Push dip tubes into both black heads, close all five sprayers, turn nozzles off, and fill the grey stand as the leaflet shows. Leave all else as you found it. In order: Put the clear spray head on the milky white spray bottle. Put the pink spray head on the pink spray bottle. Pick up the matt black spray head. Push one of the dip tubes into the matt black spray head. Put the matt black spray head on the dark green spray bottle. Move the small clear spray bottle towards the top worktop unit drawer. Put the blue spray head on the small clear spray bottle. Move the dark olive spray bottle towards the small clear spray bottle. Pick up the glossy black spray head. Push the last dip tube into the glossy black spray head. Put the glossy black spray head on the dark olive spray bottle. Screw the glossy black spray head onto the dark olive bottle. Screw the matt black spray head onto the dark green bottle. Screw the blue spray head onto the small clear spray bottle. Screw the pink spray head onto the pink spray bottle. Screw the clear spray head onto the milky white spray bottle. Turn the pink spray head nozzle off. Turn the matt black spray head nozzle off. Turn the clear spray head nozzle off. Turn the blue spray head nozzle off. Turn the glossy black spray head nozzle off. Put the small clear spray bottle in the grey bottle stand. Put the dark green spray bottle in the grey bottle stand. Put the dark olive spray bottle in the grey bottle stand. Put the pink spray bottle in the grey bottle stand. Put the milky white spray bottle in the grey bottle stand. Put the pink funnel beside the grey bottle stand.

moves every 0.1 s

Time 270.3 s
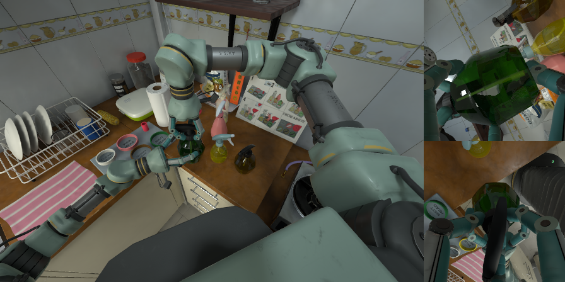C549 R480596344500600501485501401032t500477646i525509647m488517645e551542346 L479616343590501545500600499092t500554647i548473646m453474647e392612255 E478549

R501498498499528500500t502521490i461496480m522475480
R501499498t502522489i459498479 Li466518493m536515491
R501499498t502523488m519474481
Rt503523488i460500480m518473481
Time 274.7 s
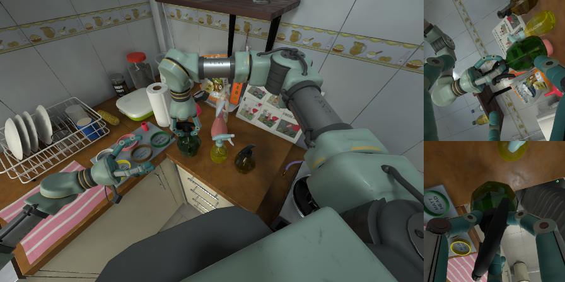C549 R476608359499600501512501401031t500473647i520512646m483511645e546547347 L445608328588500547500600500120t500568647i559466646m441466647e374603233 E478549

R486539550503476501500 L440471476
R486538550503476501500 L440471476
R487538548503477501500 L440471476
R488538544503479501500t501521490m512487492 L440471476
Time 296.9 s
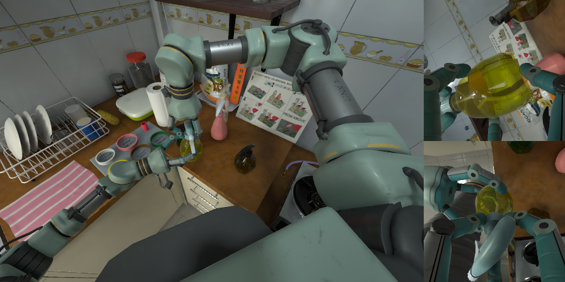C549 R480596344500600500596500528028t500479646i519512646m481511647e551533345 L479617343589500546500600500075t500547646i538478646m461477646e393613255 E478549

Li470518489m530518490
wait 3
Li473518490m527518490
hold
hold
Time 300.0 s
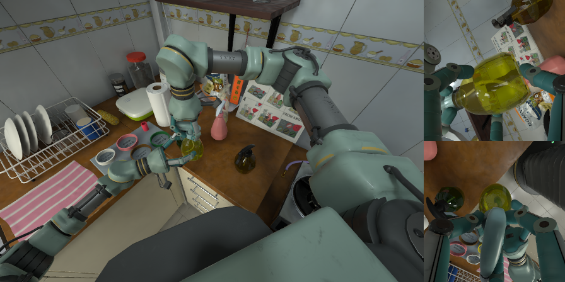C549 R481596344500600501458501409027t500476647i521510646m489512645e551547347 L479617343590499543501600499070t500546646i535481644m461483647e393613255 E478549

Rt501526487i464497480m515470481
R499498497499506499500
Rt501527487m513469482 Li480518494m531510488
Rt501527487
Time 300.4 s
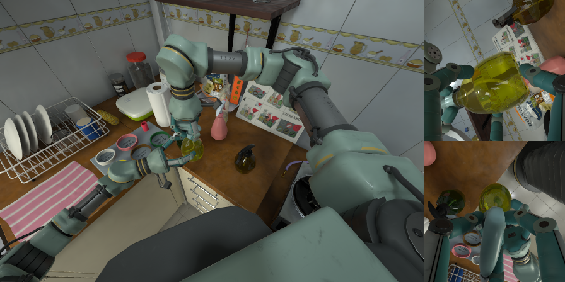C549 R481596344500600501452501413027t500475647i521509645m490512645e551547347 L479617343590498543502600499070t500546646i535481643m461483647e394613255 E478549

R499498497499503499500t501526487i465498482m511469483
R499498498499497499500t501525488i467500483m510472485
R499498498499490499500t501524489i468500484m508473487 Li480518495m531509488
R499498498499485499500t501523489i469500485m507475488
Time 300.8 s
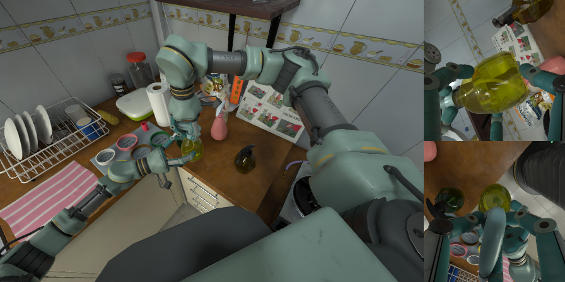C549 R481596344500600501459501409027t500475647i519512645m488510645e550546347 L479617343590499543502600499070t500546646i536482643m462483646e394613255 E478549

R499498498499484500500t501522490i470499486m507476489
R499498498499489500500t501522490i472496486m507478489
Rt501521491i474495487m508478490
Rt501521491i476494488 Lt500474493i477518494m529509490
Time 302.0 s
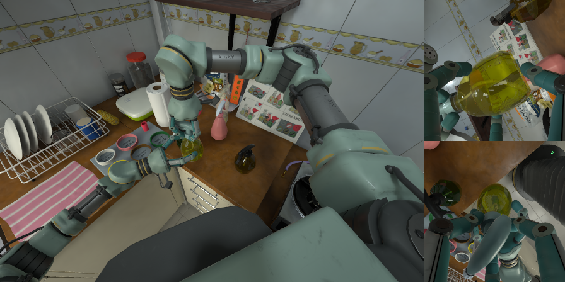C549 R481596344500600501471501404027t500476647i511516644m479506647e550545347 L479617343589500546501600500077t500549646i541481644m459481646e393613255 E478549

Rt501521491i489486492m517485489 Lt500508500i506495501m494494500
Rt501521490i490485492m518486489 Lt500512500i512490502m488489500
Rt501521490i491485492m518487489 Lt500507500i512488501m489490500
Rt501521490i491484492 Li507493501m495495500
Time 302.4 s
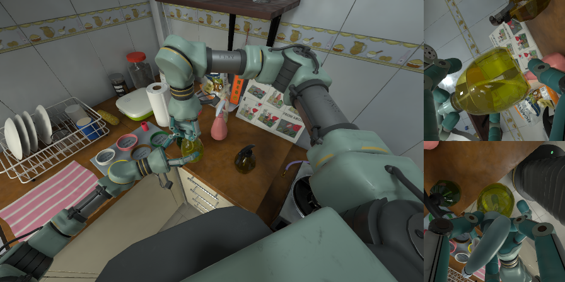C549 R481597344500600500471500404027t500475647i512515644m480506647e550545347 L479617343589500546500600500103t500559646i553470646m449471646e393613255 E478549

Li501498500
Rt501521490i492483492m517488490 Li498501500
hold
Rt501522490i492482492m517489490
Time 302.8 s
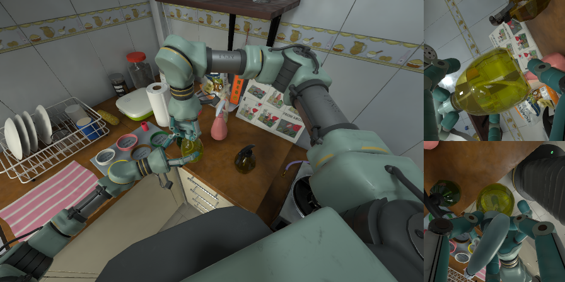C549 R481597344500600500471500404027t500475647i514514644m481507646e550545347 L479617343589500546500600500103t500559646i552470646m448471646e393613254 E478549

hold
Ri491481492m515488491
hold
Ri490481491m513488492
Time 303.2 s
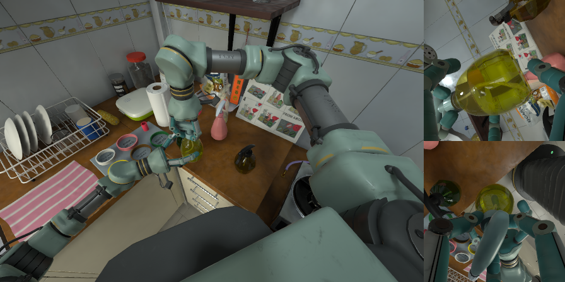C549 R481597344500600500471500404027t500475647i516512645m483508646e550545347 L479617343589500546500600500102t500559646i552470646m448471646e393613254 E478549

hold
L499498498
L488498492
Ri489481491m511489493 L475498485
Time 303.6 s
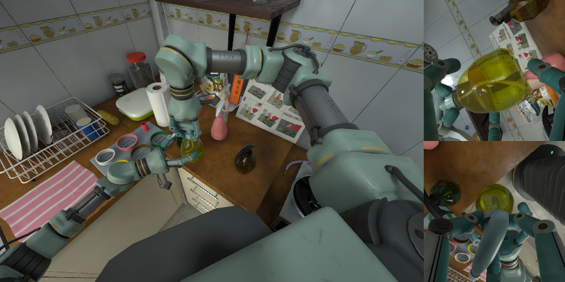C549 R481597344500600500471500404027t500475647i517512645m483508646e550545347 L477617342589500546500600500102t500559646i552470646m448471646e392613254 E478549

L464498480
R501499499500499500500i490480490 L459497478e482496472
R510510507500494500500 L455493477
R522524517501488500500 L452488477
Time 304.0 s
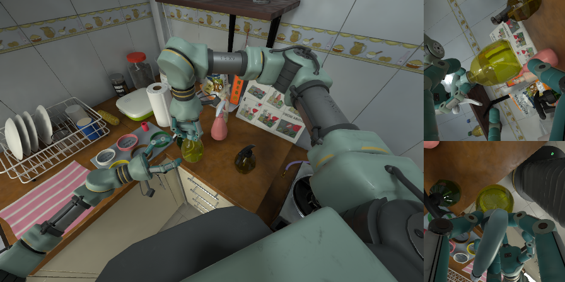C549 R482599346500600500474500403027t500475647i518511645m484508646e551546347 L463616336589500546500600500102t500559646i552470646m448471646e386612245 E478549

R532535526502484500500 L450483478
R537540529502482500500 L450478479
R537540530502481501500t500523489i488481490m509488494 L449474479
R537540529502481500500 L448473479
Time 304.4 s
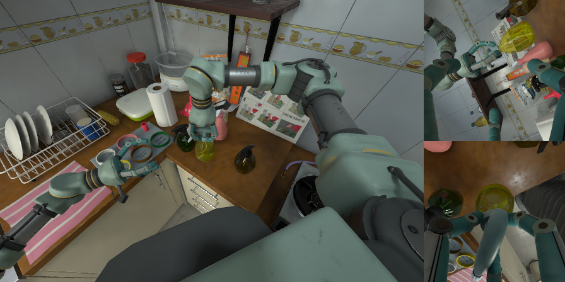C549 R494613355500600502495502400027t500475647i518511645m484508646e562552346 L446610329589500546500600500102t500559646i552470646m448471646e376605234 E478549

R536540529502481500500 L447472479
R536540528503481500500 L447473479
R532538526503483500500 L446473479
R527536521502486500500 L447473479
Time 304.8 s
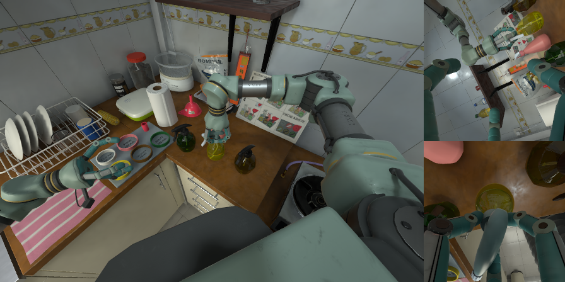C549 R505627365499600504516504401027t500475647i518511645m484508646e572559344 L428601322589500546500600500102t500559646i552470646m448471646e369596225 E478549

R518531514501491500500 L447473479
R510526506501495500500i488482490m508488494 L449474480
R504519501 L463480484
R501512499
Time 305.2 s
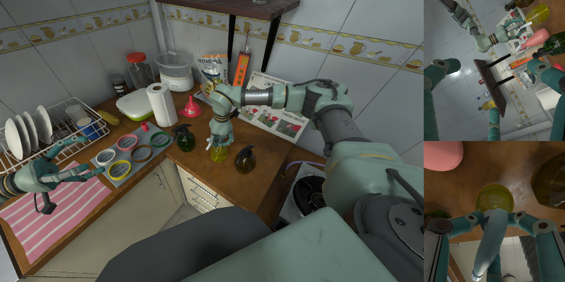C549 R508636368499600505523505403027t500475647i518511645m484508646e575564342 L412594316589500546500600500102t500559646i552470646m448471646e364588218 E478549

L494495496
R500501499
R501500499i488482491m507488495
hold
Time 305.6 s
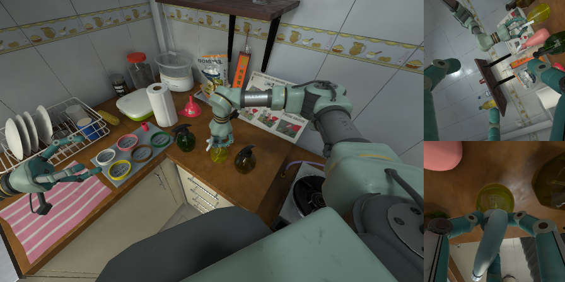C549 R508637368499600505522505403027t500475647i518511645m484508646e574565343 L411593316589500546500600500102t500559646i552470646m448471646e364587218 E478549

hold
hold
hold
L502499499
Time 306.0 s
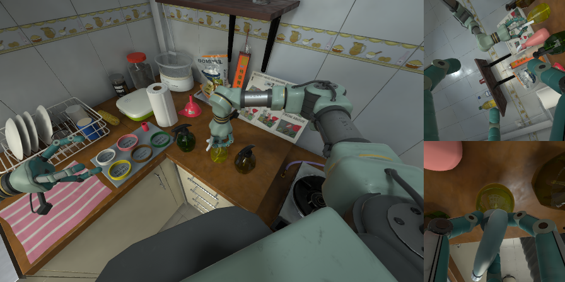C549 R508637368499600505522505403027t500475647i518511645m484508646e575565343 L411593316589500546500600500102t500559646i552470646m448471646e364587218 E478549

L502499500
hold
hold
hold
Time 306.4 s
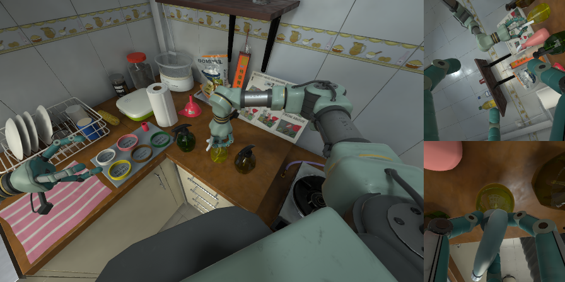C549 R508637368499600505522505403027t500475647i518511645m484508646e575565343 L411593316589500546500600500102t500559646i552470646m448471646e364587219 E478549

R501501499t501519491i488488493m507493496
Rt500508497i496494498m502496499
Rt500499500i501500500m499500500
Rt500498500i502500500m498500500
Rt500497500i503501500m497501500
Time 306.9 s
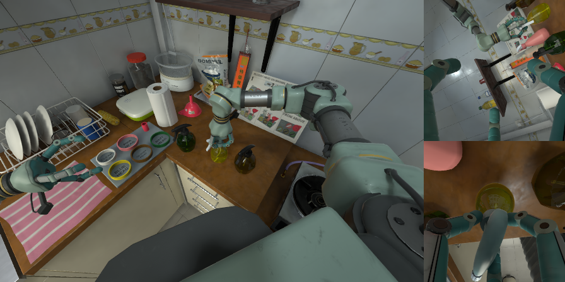C549 R508637368499600505522505403031t500472647i519512646m483509646e574565343 L411593316589500546500600500102t500559646i552470646m448471646e364587219 E478549

Rt500497500i504501500m496502500
Rt500490499i511506500m487508500
Rt500492499i510506501m487508500
Ri508504501
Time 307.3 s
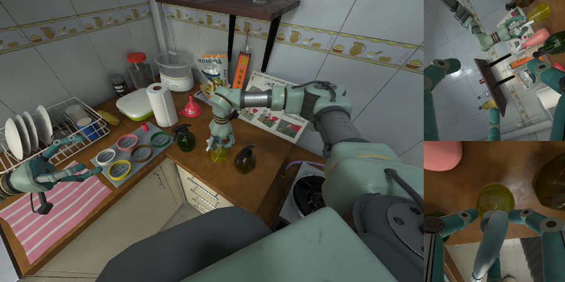C549 R508638368499600505522505403046t500466647i526516646m476513646e575565342 L411593316589500546500600500102t500559646i552470646m448471646e364587218 E478549

R501498499
Rm498502500
hold
hold
R502485497
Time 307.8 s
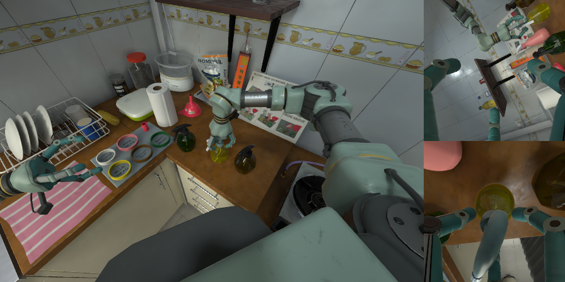C549 R508638368499600505522505403058t500463646i532518646m468518646e575565343 L411593316589500546500600500102t500559646i552470646m448471646e364587218 E478549

R502470496
R502457496
R503453498
R509452503
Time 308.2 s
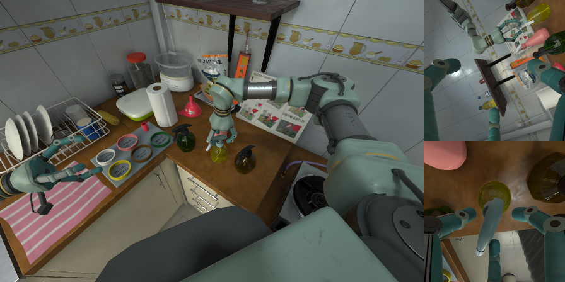C549 R509626367499600505522506403058t500463646i532518647m468518646e576558343 L411593316589500546500600500102t500559646i552470646m448471646e364587218 E478549

R516452509
R527454517
R536456524
R542458528
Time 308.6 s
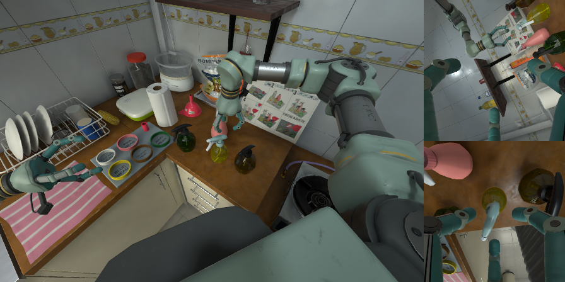C549 R516611372499600505522505403058t500463646i532518647m468518646e582549341 L411593316589500546500600500102t500559646i552470646m448471646e364587218 E478549

R544459529
R545459529
R542461527
R530472519
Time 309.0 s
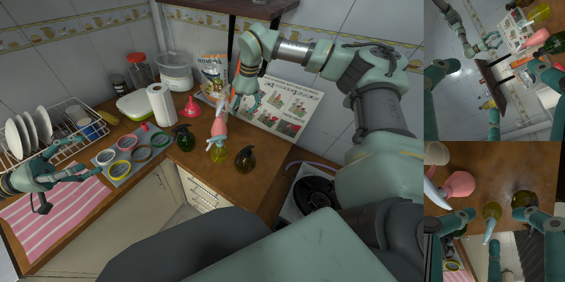C549 R530597383499600505522505403058t500463646i532518647m468518646e588541337 L411593316589500546500600500102t500559646i552470646m448471646e364587218 E478549

hold
hold
R501497500
hold
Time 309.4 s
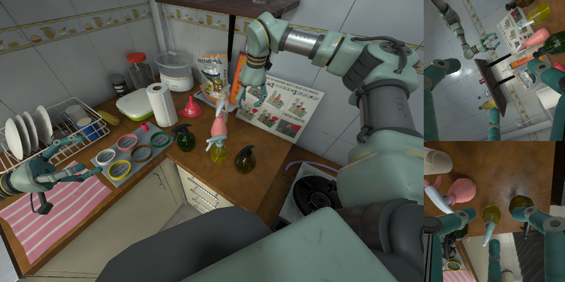C549 R534594385499600505522505403058t500463646i532518647m468518646e589540337 L411593316589500546500600500102t500559646i552470646m448471646e364587218 E478549

hold
B503501502
B510504508
B520509517
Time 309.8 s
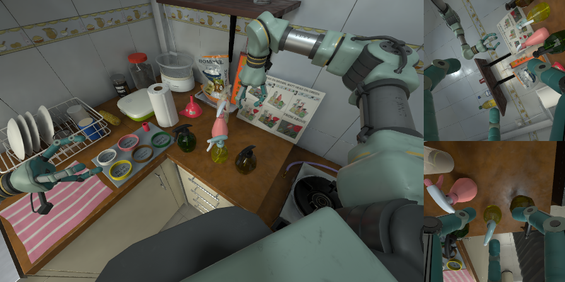C549 R534593386499600505522506403058t500463646i532518647m468518646e588539338 L411593317589500546500600500102t500559646i552470646m448471646e362587220 E478549

B530514525
B538517531
B543520535
B545521537
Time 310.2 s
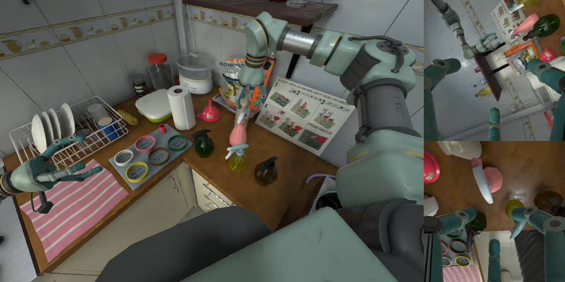C549 R533594386499600505522505403058t500463646i532518647m468518646e587540337 L410594317589500546500600500102t500559646i552470646m448471646e363588219 E478549

B544520536
B540518532
B532515526
B523510519
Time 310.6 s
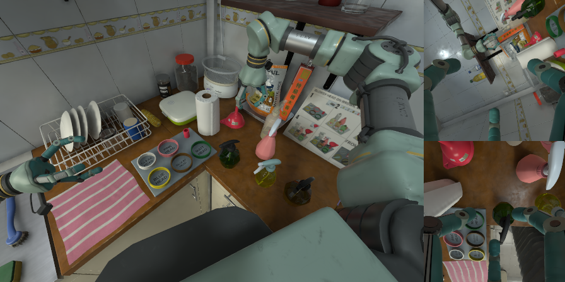C549 R535594384499600505522505403058t500463646i532518647m468518646e591539335 L412594315589500546500600500102t500559646i552470646m448471646e365587216 E478549

B513505511
hold
hold
hold
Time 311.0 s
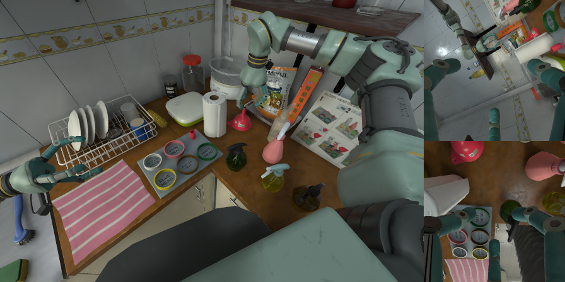C549 R535594384499600505522505403058t500463646i532518647m468518646e591539336 L412593315589500546500600500102t500559646i552470646m448471646e364587217 E478549

hold
hold
hold
hold
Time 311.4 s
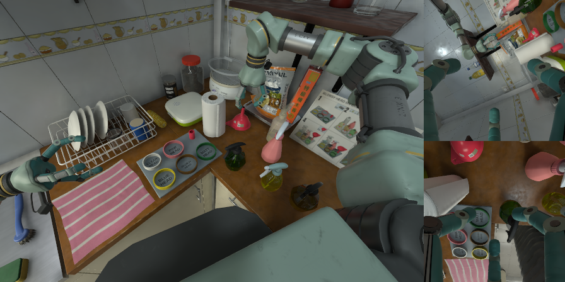C549 R534594386499600505522505403058t500463646i532518647m468518646e588539337 L411593316589500546500600500102t500559646i552470646m448471646e363587219 E478549

hold
hold
R511502494500488500500t500496500i504503500m496502500 L502498498
R520506492500476499500t500492500i507504500m493504500
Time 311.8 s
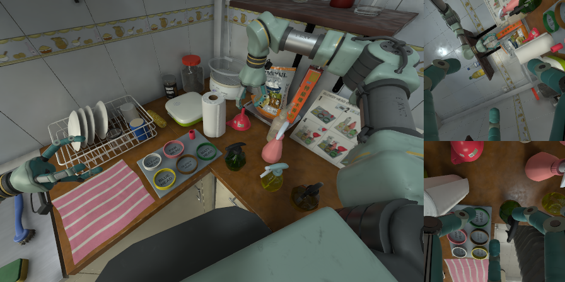C549 R535594385499600505525505403059t500462646i532519647m468519646e590539337 L411593316589500546500600500102t500559646i552470646m448471646e364587218 E478549

R527509490499467498500
R529509489499464498500
R530509488499463498500i502501500
R531509488499463499500
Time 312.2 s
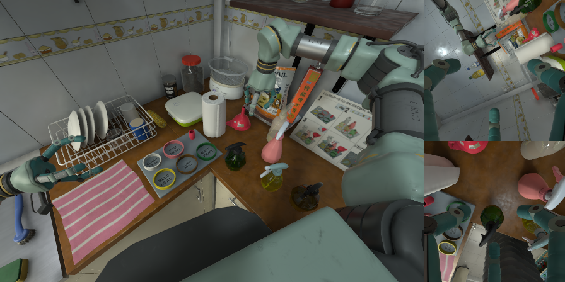C549 R543597382499600504556504418073t500455646i538522646m462522646e597540332 L411593316589500546500600500102t500559646i552470646m448471646e364587218 E478549

R530508488499463499500
R530509488499463499500
R529509488499463499500
R530509488499463499500
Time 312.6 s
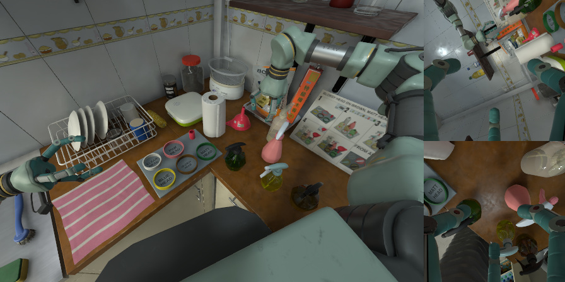C549 R554601378499600502589502454073t500455646i538522646m462522646e605541327 L411593316589500546500600500102t500559646i552470646m448471646e363587219 E478549

R530508488500463499500
R530509488500463499500
R530509488499463499500
R529509488499463499500
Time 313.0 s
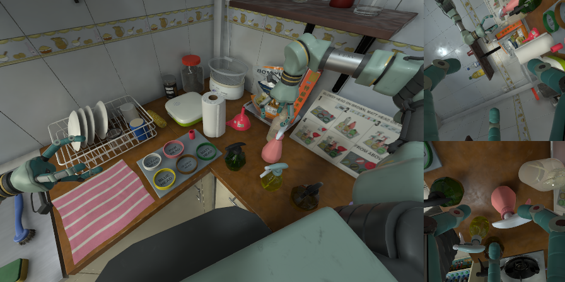C549 R564604374499600502600501495073t500455646i539522646m462522646e612543321 L411593316589500546500600500102t500559646i552470646m448471646e363587219 E478549

R529508489499463499500
R528508489499465500500
R520505492499475500500
hold
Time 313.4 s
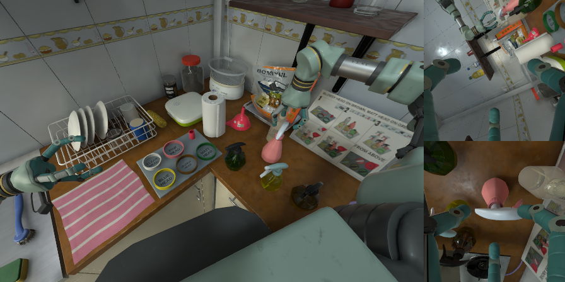C549 R573607371499600500594500534073t500455646i539522646m462522646e617545316 L411593316589500546500600500102t500559646i552470646m448471646e363587219 E478549

R503500497
hold
hold
hold
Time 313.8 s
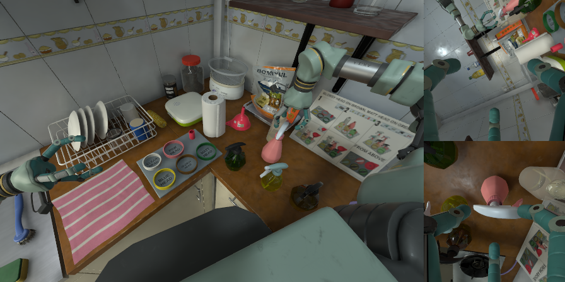C549 R574608371500600500593500538073t500455646i539522646m462522646e617545315 L411593316589500546500600500102t500559646i552470646m448471646e363587219 E478549

hold
hold
hold
R499498499
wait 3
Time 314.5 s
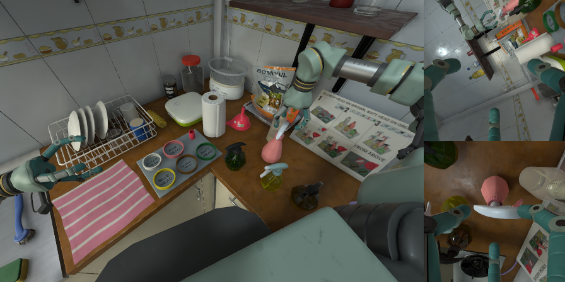C549 R573608371500600500593500538073t500455646i539522646m462522646e617545315 L411593316589500546500600500102t500559646i552470646m448471646e363587219 E478549

hold
R500515499500499500500
R501531500
R501541500500499499500
R501540500
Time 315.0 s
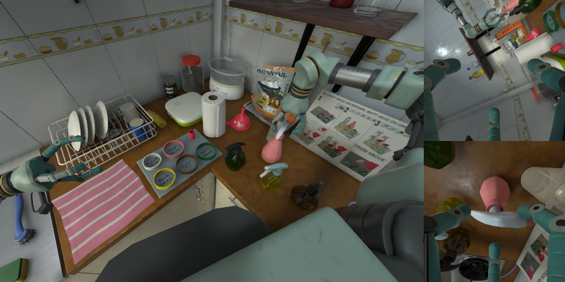C549 R574616371500600499592500538073t500455646i539522646m462522646e617547316 L411593316589500546500600500102t500559646i552470646m448471646e363587219 E478549

R500533499
R500526498
R500515498
hold
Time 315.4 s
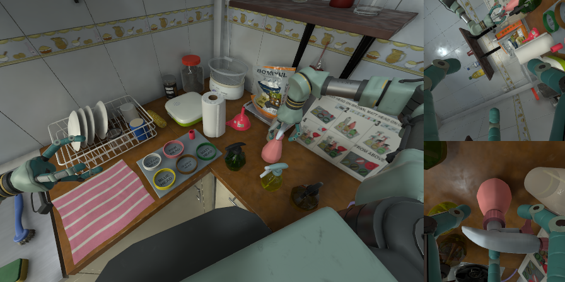C549 R574626371501600500592500539073t500455646i539522646m462522646e616550317 L411593316589500546500600500102t500559646i552470646m448471646e363587219 E478549

hold
hold
Rt500504500i496498500m503498500
Rt500505500m504498500
Rt500505500i496498500m504498500
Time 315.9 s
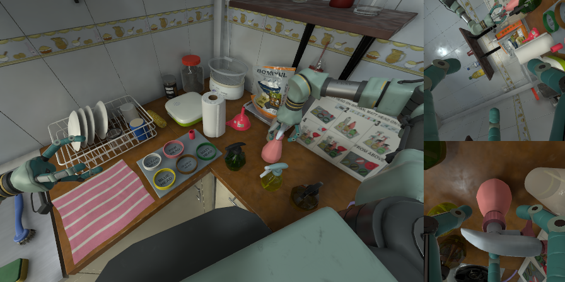C549 R574626371500600500592500539068t500458646i536521647m464521646e616550317 L411593316589500546500600500102t500559646i552470646m448471646e363587219 E478549

Rt500505500i496498500m504498500
Rt500505500i496497500m504497500
Rt500505500i496497500m504497500
Rt500505500i496497500m504497500
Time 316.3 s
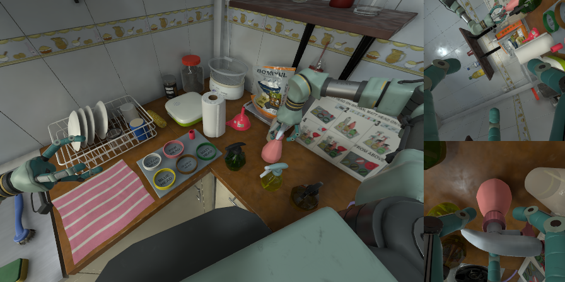C549 R574626371500600500592500539057t500464646i532518647m468518646e616550317 L411593316589500546500600500102t500559646i552470646m448471646e363587219 E478549

R500499499t500505500i496498500m504498500
Rt500505500i496498500m504498500
Rt500505500i496498500m504498500
Rt500505500i496498500m504498500
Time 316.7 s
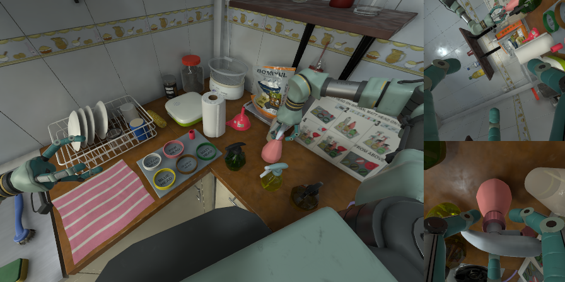C549 R574626371500600500592500539046t500470646i527516647m473516646e616550317 L411593316589500546500600500102t500559646i552470646m448471646e363587219 E478549

Rt500505500i496498500m504498500
Rt500505500i496498500m504498500
Rt500505500i496498500m504498500
Rt500505500i496498500m504498500
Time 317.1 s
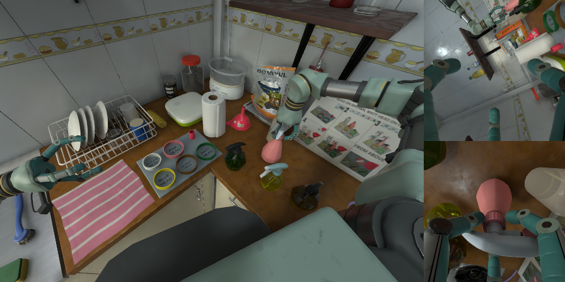C549 R574626371500600500592500539036t500476647i523513647m477514646e616550317 L411593316589500546500600500102t500559646i552470646m448471646e363587219 E478549

Rt500499500i496498500m504498500
Ri500499500m504498500
Rt500504499i496498499m503498499
Rt500512496i488493494m511494494
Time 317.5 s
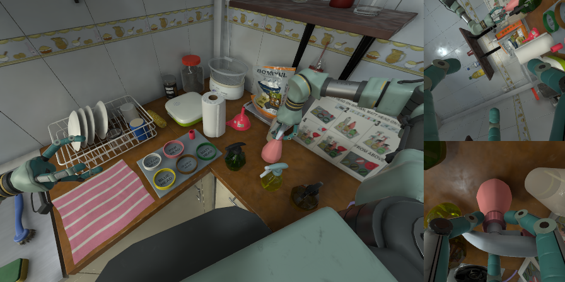C549 R574626371500600500592500539032t500476647i522512647m480511647e616550317 L411593316589500546500600500102t500559646i552470646m448471646e363587219 E478549

Rt500515494i483491492m515492492
hold
Rt500512495
hold
